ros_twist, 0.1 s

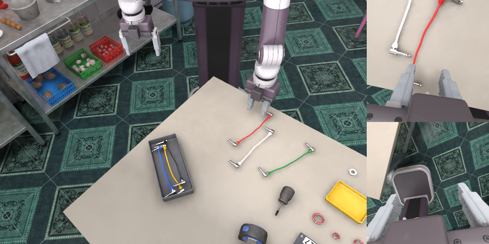R 386 -220 220, 0 0 -100, 0 -100 0, 94. L 494 177 70, 7 -5 -100, -47 -88 1, 40. Camera 1136 94 832, -59 -17 -79, -15 98 -9

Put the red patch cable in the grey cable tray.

right_twist: {linear: {x: 0.001, y: 0.004, z: 0.000}, angular: {x: 0.00, y: 0.00, z: 0.00}}
right_gripper: {position: 0.094}
left_twist: {linear: {x: -0.053, y: 0.109, z: -0.014}, angular: {x: 0.07, y: 0.15, z: -0.36}}
left_gripper: {position: 0.040}
